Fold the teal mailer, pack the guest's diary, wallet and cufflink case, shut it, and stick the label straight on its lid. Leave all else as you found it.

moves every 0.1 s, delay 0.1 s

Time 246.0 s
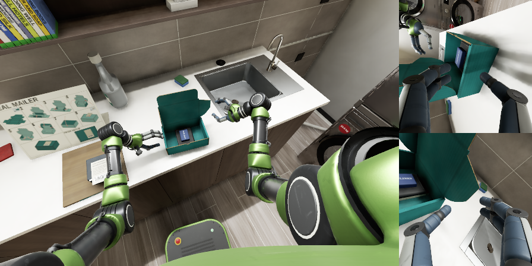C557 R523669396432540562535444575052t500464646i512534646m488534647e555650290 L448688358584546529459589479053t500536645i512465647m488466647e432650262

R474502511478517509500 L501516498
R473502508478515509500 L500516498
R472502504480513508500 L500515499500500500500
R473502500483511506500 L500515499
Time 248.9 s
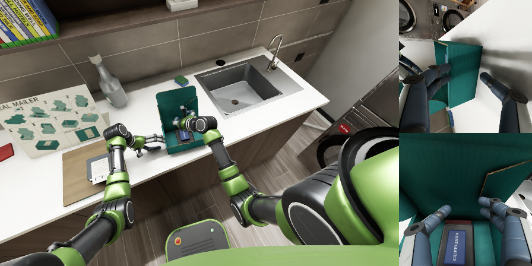C557 R479675388479556580593485534051t500464646i512532646m488534647e542656272 L448696359585549522453587488054t500536645i512465647m488465647e432649265

R521499483
R535499477i500502501
R544498479 Lm500515497
R545493493i500502500
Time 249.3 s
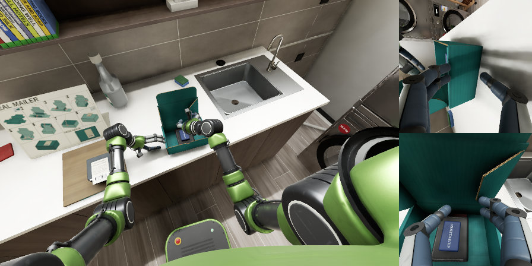C557 R487674383479556580593485534052t500464646i512533647m488534647e545657267 L448696359585548522453588488054t500536645i512465647m488465647e432649265

R540485512
R532473519501498498500
R525460514504495493500 Li500515497m500515498
R514450499506492488500
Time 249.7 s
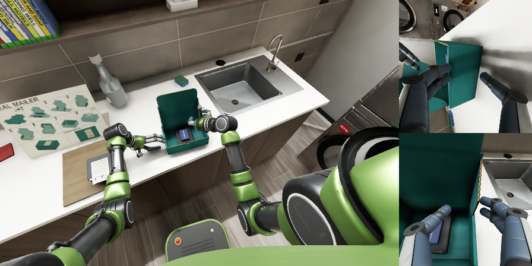C557 R500669386479555580592484535053t500464646i512534647m488534647e547657265 L448696359585548522453588488053t500536645i512465647m488465646e431649266

R502444488508490485500 Li500516497
R488443482509489483500
R475445480510488482500
R465449482511487479500
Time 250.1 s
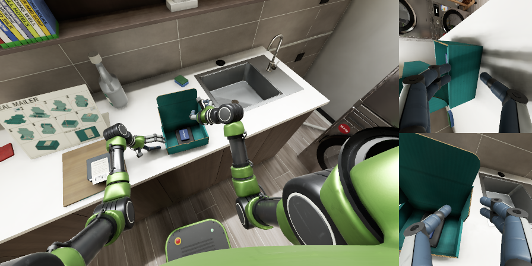C557 R500650382478551583583465544053t500464646i512534647m488534647e545657270 L448696359585548522453587488053t500536645i512465646m488465646e431649265

R457455485512485476500
R453463492513483473500
R453472500514480469500
R457484509514479467500
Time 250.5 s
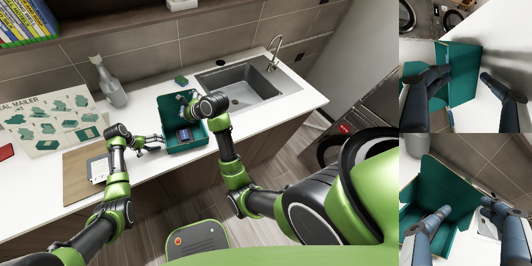C557 R486635378477546586560437549053t500464646i512534647m488534647e539654278 L448696359585548522453587488053t500536645i512465646m488465646e432649265

R464495518513479465500
R473509526511480465500
R481521532509481465500 Li500517497m500516498
R488531530507484471500
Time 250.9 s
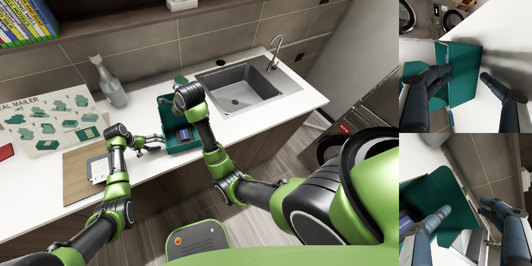C557 R475633383474543587521415548053t500464646i512534647m488534647e528649288 L448696359585548522453588488054t500536645i512465647m488465646e432649265

R493537522504489479500
R497535510507494489500
R501527498515498499500
R505518485520500504500
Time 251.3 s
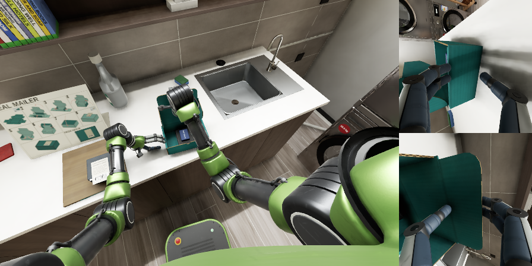C557 R471645391474543586488410541053t500464646i512534647m488534647e525648290 L448696358585548522453588489053t500536645i512465647m488465647e432649265

R509511474519500506500
R511508467516500505500
R511509465513500505500
R512511465512500504500i500498500m500498500
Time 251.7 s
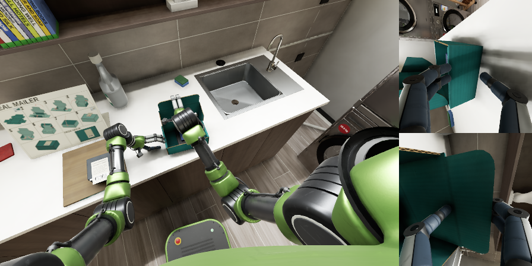C557 R473648385472524593493403523054t500464646i512536647m488536647e534655275 L448696359585548523453588488053t500536645i512466647m488466647e432649265

R511513466512500504500
R511515466512500504500i500497500m500497500
R511517466512500504500
R507512481515500505500
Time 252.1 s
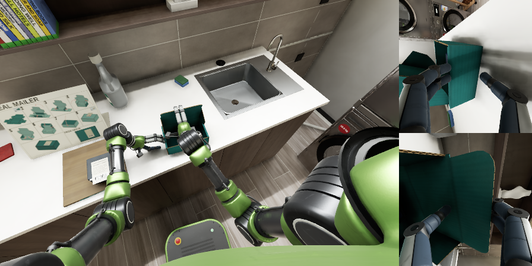C557 R477652372471507595497400506054t500464646i512536647m488536647e545658260 L448696359585548523453588488053t500536645i512466647m488466647e432649266

R499503506520501507500i500497500m500497499
R492495528525501508500
R488494539525500508500 Lm500515497
R488499539522500507500
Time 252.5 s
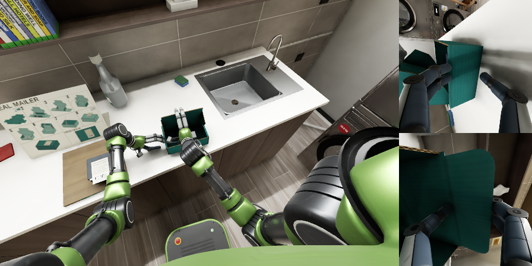C557 R476652374472482594505402482054t500465646i512535647m488535646e550658254 L448696359585548523453587488053t500536645i512466647m488466647e431649266

R490506537519500507500m500497500
R492514530517500506500
R495522520516500505500m500497500
R498529510t500496500
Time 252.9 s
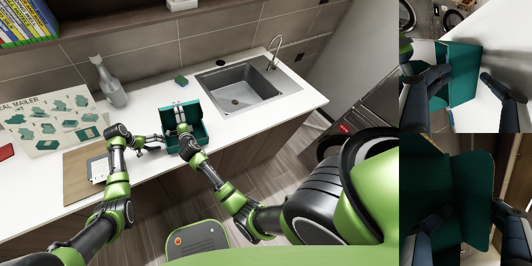C557 R473653385474459587511409460050t500467645i512535647m488535646e544658262 L448696359585548523453588488053t500536645i512466647m488466647e432649266

R500532502502499501500t500496500i500496499
R502531498492500498500t500498500
R503529496484501495500m500496500
R502529499476501493500t500501500
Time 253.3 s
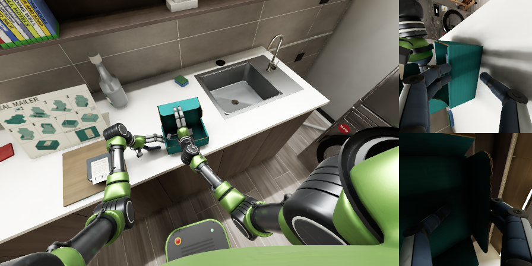C557 R473662386474455585513411457055t500464645i512536647m488536647e542657264 L448696359585548522453588488053t500536645i512466647m488466647e432649266

R500528504472500492500
R498524506475499493500i500495500m500495500
R499516504484499495500
R499508502492500498500i500494499m500494499
